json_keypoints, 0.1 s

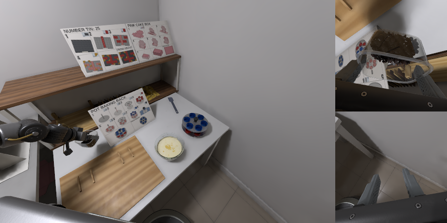R 354 -719 994, 56 0 -83, 0 -100 0, 46. L 463 561 922, 52 1 -86, -3 100 -1, 97. Base. Head 9 43. Camera 132 13 1523, 72 11 -68, 15 -99 0
{"right": {"points": [286.5, -719.6, 1093.4, 354.1, -686.4, 994.4, 354.0, -752.4, 994.2]}, "left": {"points": [400.9, 559.9, 1024.7, 460.8, 619.7, 921.5, 464.8, 502.8, 922.3]}, "base": [0.0, 0.0, 0.000], "head": [0.155, 0.752]}

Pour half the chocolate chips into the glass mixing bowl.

{"right": {"points": [286.5, -719.9, 1093.2, 354.1, -686.6, 994.2, 354.1, -752.6, 993.9]}, "left": {"points": [408.1, 493.6, 1026.6, 459.3, 553.8, 921.6, 474.1, 447.7, 922.6]}, "base": [0.3, 0.0, 0.000]}
